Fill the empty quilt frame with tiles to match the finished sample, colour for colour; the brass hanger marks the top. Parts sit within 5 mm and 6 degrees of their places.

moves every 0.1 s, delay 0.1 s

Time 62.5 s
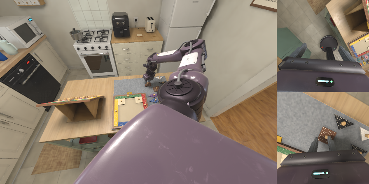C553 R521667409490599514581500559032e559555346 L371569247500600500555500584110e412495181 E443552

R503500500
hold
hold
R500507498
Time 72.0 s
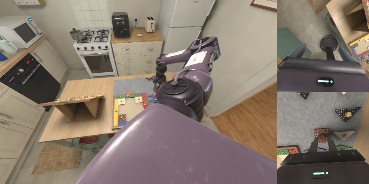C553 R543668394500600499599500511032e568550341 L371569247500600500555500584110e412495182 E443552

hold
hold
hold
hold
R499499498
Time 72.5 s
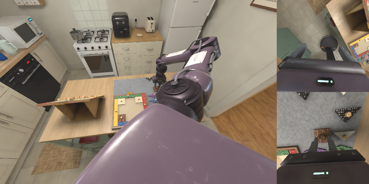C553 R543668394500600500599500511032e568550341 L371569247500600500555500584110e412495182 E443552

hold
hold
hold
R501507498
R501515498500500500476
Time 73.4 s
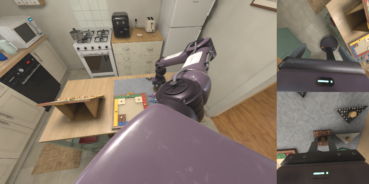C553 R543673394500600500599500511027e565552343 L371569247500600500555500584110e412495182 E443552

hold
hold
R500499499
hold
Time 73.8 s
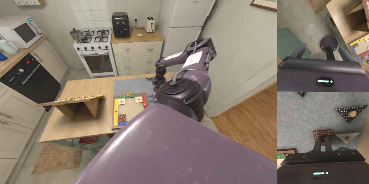C553 R543673394500600500599500511013e565552343 L371569247500600500555500584110e412495182 E443552

hold
hold
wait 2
R500482498
R498468496
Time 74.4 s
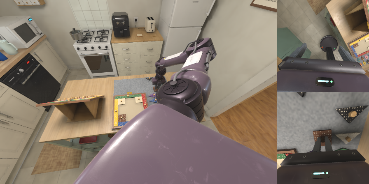C553 R543674394500600500599500511013e565552343 L371569247500600500555500584110e412495182 E443552

R489473485
R479484473
R470490463e509498494
R467493457e506500495
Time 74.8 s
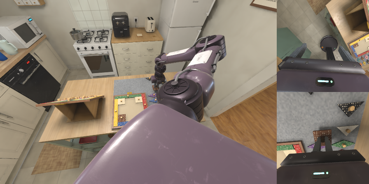C553 R538663388500600500599500511013e571547338 L371569247500600500555500584110e411495182 E443552

R467494454e504501497
R470495452
R471497452
R473499450
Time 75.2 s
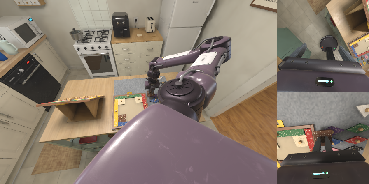C553 R523661369500600501599499511013e574548336 L371570247500600500555500584110e412496182 E443552

R474500449
R476502449
R477504448
R480505448
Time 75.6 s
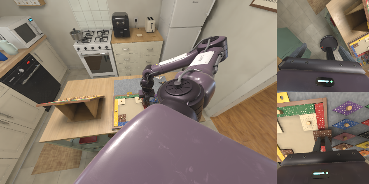C553 R511662347500600500599500511013e571549339 L371570247500600500555500584110e412496182 E443552

R484505452
R488506460499500500500
R493512475
R497516488
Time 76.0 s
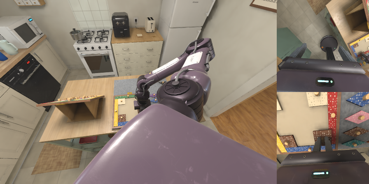C553 R504664327501600500599499511013e564553344 L371570247500600500555500584110e412496182 E443552

R499510495
R500503499
hold
hold
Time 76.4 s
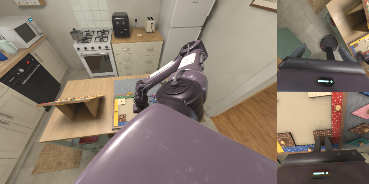C553 R503669324501600499599500511013e560556346 L371570247500600500555500584110e412496182 E443552

R501500498
R501502499
R500505499
R500506499
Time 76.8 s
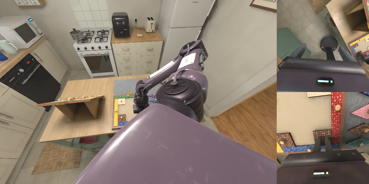C553 R503670324500600499599500511013e560556346 L371569247500600500555500584110e412496182 E443552

R503505498
R504503496
hold
R501501498501500500519
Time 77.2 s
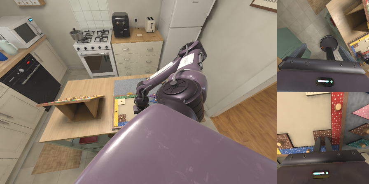C553 R504672324500600499599500511013e560557346 L371570247500600500555500584110e412496182 E443552

hold
hold
R501499498
hold
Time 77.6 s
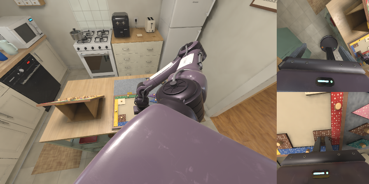C553 R504672323500600500599500511021e559557346 L371570247500600500555500584110e412496182 E443552

hold
hold
hold
R500489499501499500500
R501479502502498501500
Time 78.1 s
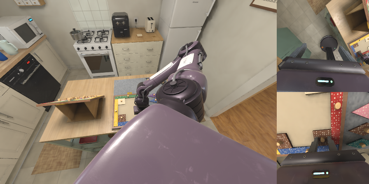C553 R504672323501600500599499511032e559557346 L371570247500600500555500584110e412496182 E443552

R503482519503498501500
R505489537504497501500
R507493551505496501500
R509494559505496501500
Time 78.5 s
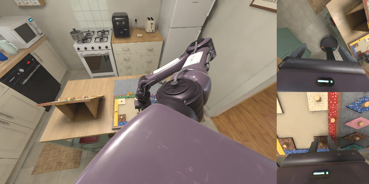C553 R505665335499600505599500515032e565552343 L371570247500600500555500584110e412496182 E443552

R510494562506496501500e511496493
R511495562506496501500e508499495
R512496560505496501500e505499497
R513496560506496501500
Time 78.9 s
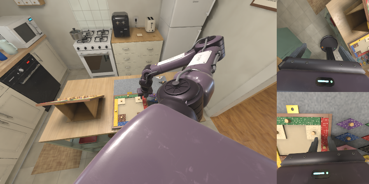C553 R510663363497599513598500521032e570549339 L371569247500600500555500584110e412495182 E443552

R513498560506496501500
R515500559506496501500
R516501559506496502500
R517502559506496502500
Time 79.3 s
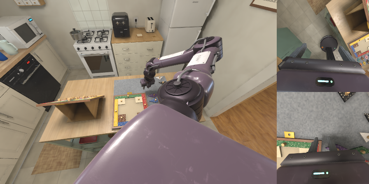C553 R516663390494598521596500527032e570549340 L371569247500600500555500584110e412496182 E443552

R517503559506496502500
R518504558505496502500
R517504551505496502500
R514504542505497501500
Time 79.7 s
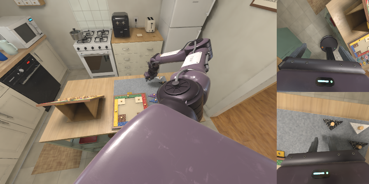C553 R524665416490596527594501534032e563553344 L371569247500600500555500584110e412496182 E443552

R511504530504498501500
R507504519503499501500
R504502508
R502499500501500500500
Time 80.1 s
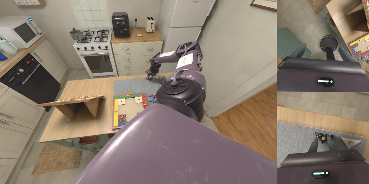C553 R528668429488594531593500536032e557557347 L371569246500600500555500584110e412496181 E443552

hold
hold
R499508498
R499516499500500500476
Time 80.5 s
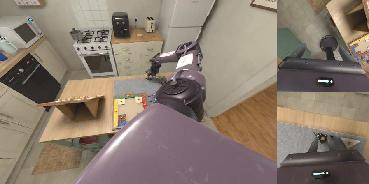C553 R529668429487594532593500536032e557558347 L371569247500600500555500584110e412496182 E443552

R500513499
R501506498
R501501498
hold
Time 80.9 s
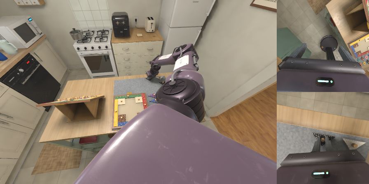C553 R529673429488594532593500536013e554560348 L371569246500600500555500584110e412495181 E443552

hold
R500499498
hold
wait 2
R500482498
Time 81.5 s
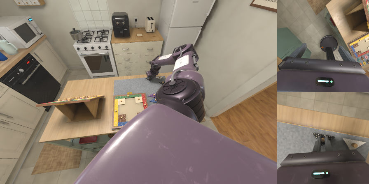C553 R528673429488594532593500536013e554561348 L371569247500600500555500584110e412496182 E443552

R499468496
R491472485
R480484471
R473490460
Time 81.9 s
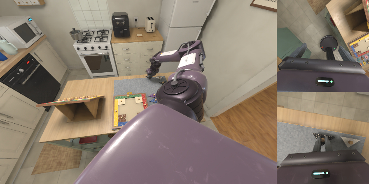C553 R527664426488594532593500536013e560555346 L371569246500600500555500584110e412495181 E443552

R469492455
R466494453
R467495452
R467497452
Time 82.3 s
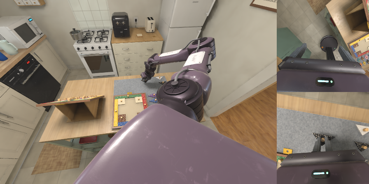C553 R513661408488594532593500536013e566551343 L371569247500600500555500584110e412496182 E443552

R467498453
R467500452
R467502452
R467504452
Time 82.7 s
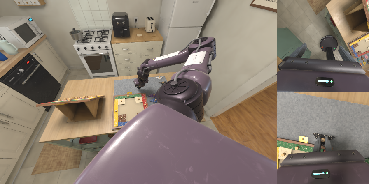C553 R498660387488594532593500536013e565551343 L371569247500600500555500584110e412495182 E443552

R468505454
R472505459e475512512
R477507466e473508512
R485511479e477508508
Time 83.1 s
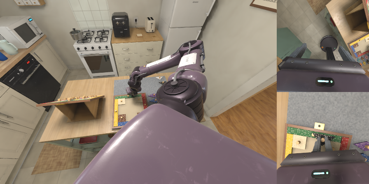C553 R484663368488594532593500536013e557556347 L371569247500600500555500584110e412495182 E443552

R494516489e485509505
R499511495
hold
hold
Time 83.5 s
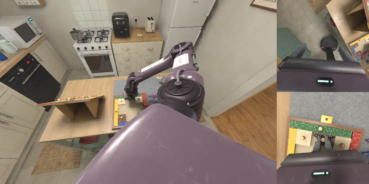C553 R480668362488594532593500536013e551559350 L371569247500600500555500584110e412495182 E443552

hold
R500501499502500501500
R500504499503500502500
R500506499
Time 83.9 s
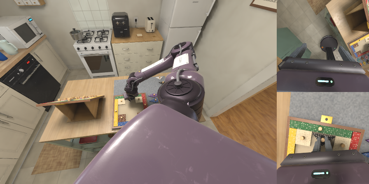C553 R480668362487594533593500536013e551559350 L371569247500600500555500584110e412495182 E443552

R501506499
R500505500
R499503502
R499501501
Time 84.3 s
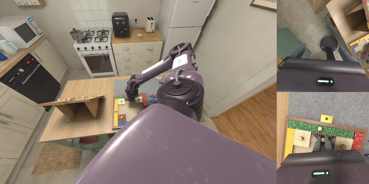C553 R480671362486593534593501537013e551560350 L371569247500600500555500584110e412495182 E443552

hold
hold
R501500499500500500519
hold
hold
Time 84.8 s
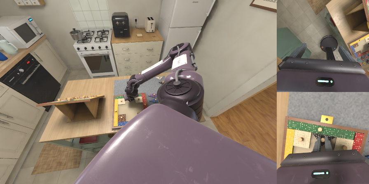C553 R480671363486593534593501537013e550560350 L371569247500600500555500584110e412495182 E443552

hold
hold
R500499499
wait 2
R501489499500502500500
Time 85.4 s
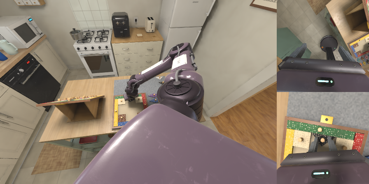C553 R480672363486593534593501537032e550560350 L371569247500600500555500584110e412495182 E443552

R503479501500504500500
R514481511500507500500
R527489522500510500500
R537493533500511500500
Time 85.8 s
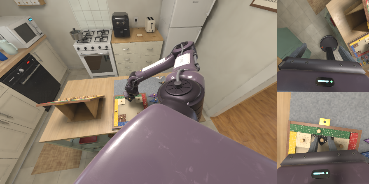C553 R482666365488593535595501531032e554558349 L371569247500600500555500584110e412495182 E443552

R543494538500512500500
R545494540500512500500
R545495540500512499500
R544496539500512499500
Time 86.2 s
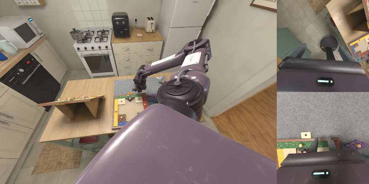C553 R500663382494593536599501513032e564553344 L371569247500600500555500584110e412495182 E443552

R544497539499512500500
R544498539499512500500
R545499539500512500500
R544501539500512500500
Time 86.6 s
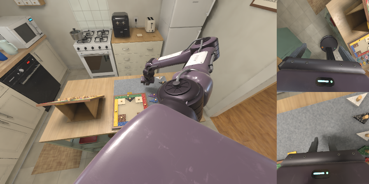C553 R520662400502594535600500494032e568550341 L371569247500600500555500584110e412495182 E443552

R545503539500512500500
R544504538500512500500
R543504537500512499500
R538504533500511499500
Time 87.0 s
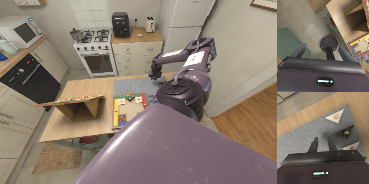C553 R539664417508594533597500476032e565552343 L371569247500600500555500584110e412495182 E443552

R532504527500510500500
R524504519501508500500
R516503512501505500500e483509507
R508501505
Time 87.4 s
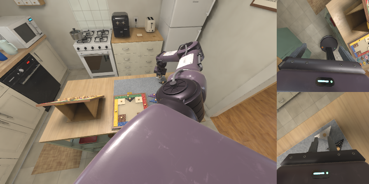C553 R554667430513594531592500462032e557558347 L371569246500600500555500584110e412495181 E443552

R502498502
hold
hold
R500508498
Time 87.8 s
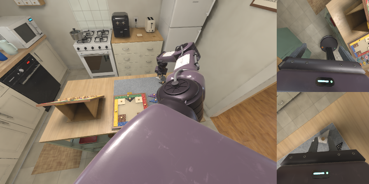C553 R556668432514594531592500460032e555559348 L371569246500600500555500584110e412496181 E443552

R501516498500500500476
R500513498
R500505498
R500501498
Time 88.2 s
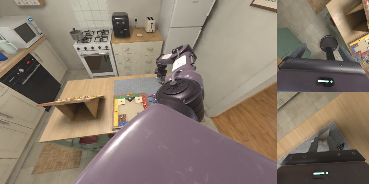C553 R556673432514594531592500460032e552562349 L371569247500600500555500584110e412496181 E443552

hold
hold
hold
hold
